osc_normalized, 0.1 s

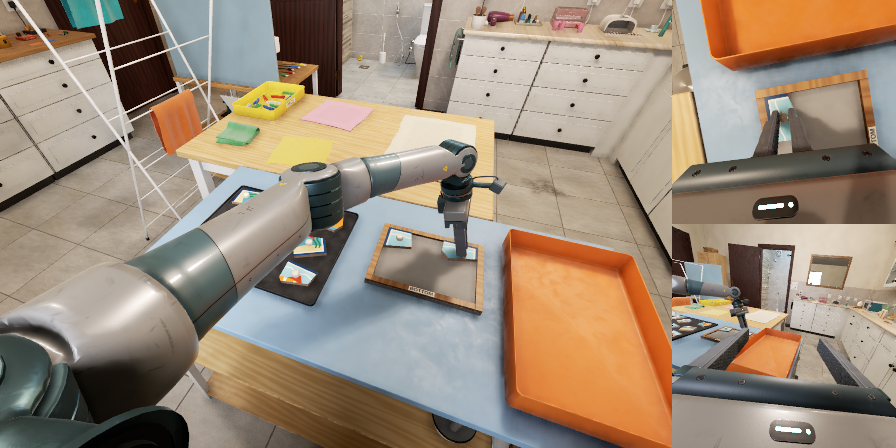R 339 -450 272, 93 36 -7, 36 -93 -3, 128. L 771 -14 37, 2 -30 -95, -100 -6 0, 18. Base. Head 26 43. Camera 128 35 637, 66 32 -68, 44 -90 0

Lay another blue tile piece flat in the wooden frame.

[0.000, 0.000, 0.000, 0.000, 0.000, 0.000, -1.00, -0.002, 0.000, -0.001, 0.004, 0.003, 0.002, 0.41, 0.000, 0.000, 0.000, 0.000, 0.000]
